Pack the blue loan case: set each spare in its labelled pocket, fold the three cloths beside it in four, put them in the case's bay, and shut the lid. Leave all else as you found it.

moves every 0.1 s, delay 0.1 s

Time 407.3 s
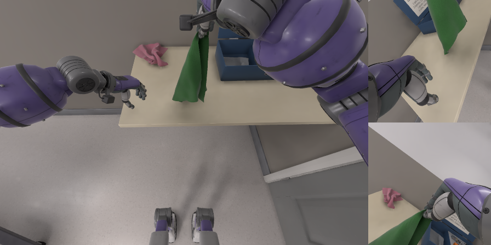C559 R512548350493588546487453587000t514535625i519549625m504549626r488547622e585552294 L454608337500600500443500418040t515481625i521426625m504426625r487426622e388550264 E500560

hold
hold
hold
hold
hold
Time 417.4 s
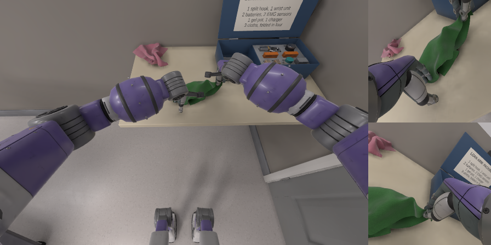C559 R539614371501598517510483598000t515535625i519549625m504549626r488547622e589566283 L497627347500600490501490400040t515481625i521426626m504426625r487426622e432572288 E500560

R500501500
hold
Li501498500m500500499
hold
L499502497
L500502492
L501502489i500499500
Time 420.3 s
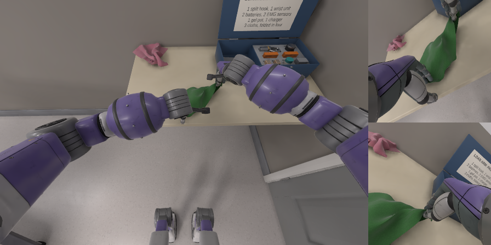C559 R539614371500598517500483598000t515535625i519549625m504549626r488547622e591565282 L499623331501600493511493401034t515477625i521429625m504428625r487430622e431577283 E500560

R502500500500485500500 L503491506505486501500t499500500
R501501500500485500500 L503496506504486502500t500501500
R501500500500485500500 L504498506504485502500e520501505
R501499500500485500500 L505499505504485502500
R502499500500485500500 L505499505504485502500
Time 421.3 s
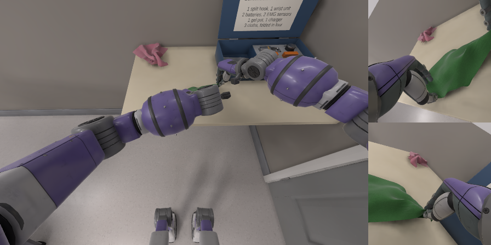C559 R540613371491598515449482584000t515535625i519549625m504549626r488547622e598555283 L504619337494600506560509420032t515476624i521430625m504429625r487429622e453579285 E500560

R501499500499493500500 L504500501502492501500
R500500500499496500500e500495503 L502500500501496501500
R499500500500498500500 L500500500
R500500500
hold
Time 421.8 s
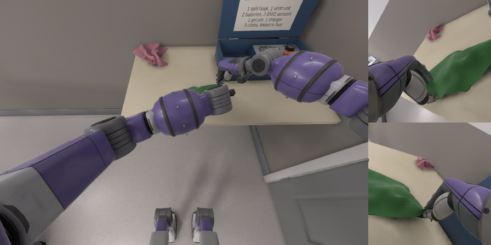C559 R540613371490598514441483579000t514535625i519549625m504549626r488547622e598553284 L505619337491599508567512426032t515476624i521430625m504429625r487429622e457579285 E500560

hold
L505507500499500498500
L509514500497500497500
L507519500497500498500e506502498
L503519501498500498500e502502498
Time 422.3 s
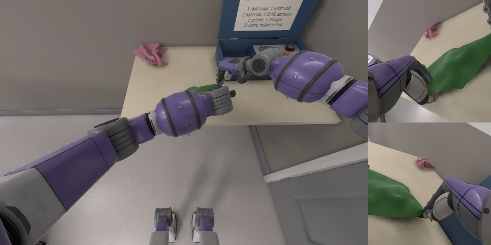C559 R540613371490598514441483579000t514535625i519549625m504549626r488547622e598553284 L508624337494600505567508426032t515476624i521430625m504429625r487429622e459580284 E500560

L500513501
L500504500
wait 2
Lt500498500i500503500m500503500r500503500
Lt500496500i500505500m500505500r500506500
Li500505500m500505500
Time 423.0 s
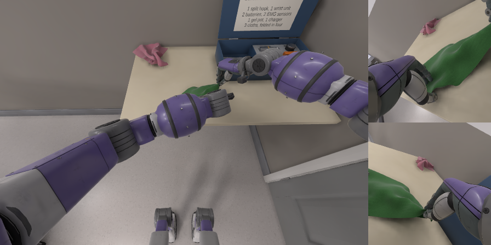C559 R540613371490598514441483579000t514535625i519549625m504549626r488547622e598553284 L508627337496600504567506426029t515476624i521431625m504431625r487431622e459580284 E500560

Lt500496500i500505500m500505500r500506500
Lt500496500i500505500m500505500r500506500
Li500505500m500505500r500506500
Lt500496500i500506500m500505500r500506500
Lt500496500i500506500m500506500r500506500
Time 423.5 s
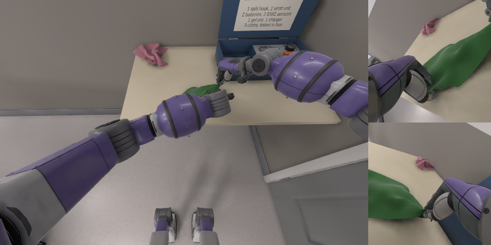C559 R540613371490598514441483579000t514535625i519549625m504549626r488547622e598553284 L508627337496600504567506426016t515470624i521439626m504439626r487440622e459580284 E500560

Lt500496500i500506500m500506500r500506500
Lt500496500i500506500m500506500r500506500
Lt500496500i500506499m500506499r500506499
Lt500495500i500507499m500506499r500506499
Lt500494500i500506499m500506499r500505500
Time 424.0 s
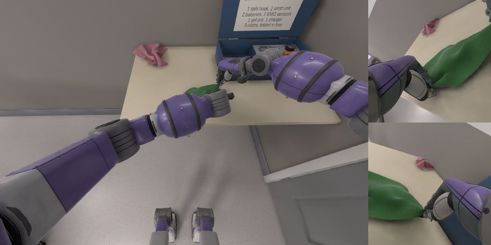C559 R540613371490598514441483579000t514535625i519549625m504549626r488547622e598553284 L508627337495600505567507426005t515467625i521447626m504446626r487449622e459580284 E500560

Lt500493500i500506499m500506500
Lt500496499i500502499m500501500
Lt500488497i499506498m500503499
Lt501481493i499510496m501505497
Lt502476492i498511495m501507497
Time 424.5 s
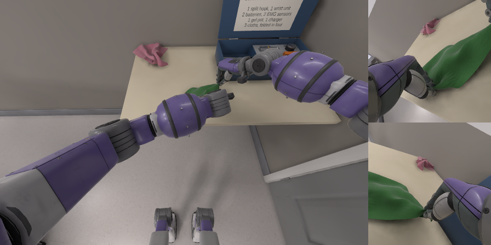C559 R540613371490598514441483579000t514535625i519549625m504549626r488547622e598553284 L508627337496600505567506426000t515465626i521452625m504450626r487453622e459580284 E500560

hold
hold
hold
hold
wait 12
R501498498500502500500 L499496499501502501500
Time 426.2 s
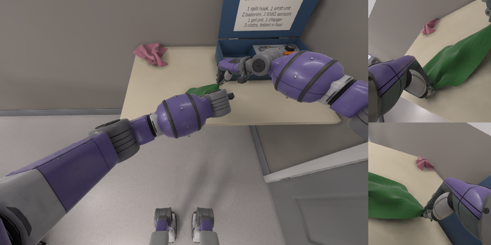C559 R540613371490598514441483579000t514535625i519549625m504549626r488547622e598553284 L508627337495600505567506426000t514463625i517450625m504451625r487453622e459580284 E500560

R502496496500503500500 L498490499502505501500
R502494493500504500500 L496483498502508501500
R501492490500505500500 L494479497502510502500
R501491487500507500500 L491477497503511502500
R501490485500507500500 L490477496504512502500
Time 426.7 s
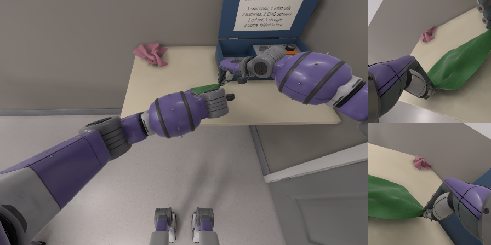C559 R541609366491598515449483584000t515535625i519549625m504549626r488547622e602553280 L505618336494599510555512417000t513463625i517450625m505451625r487453622e451579285 E500560

R500489484500508500500 L489478496503512502500e475491505
R498489482500509501500 L487479496502512502500e474490505
R496488480501510501500 L484480497502512501500e471490503
R494488477501510500500 L482481496502512501500
R493486477501510500500 L481481497502512501500
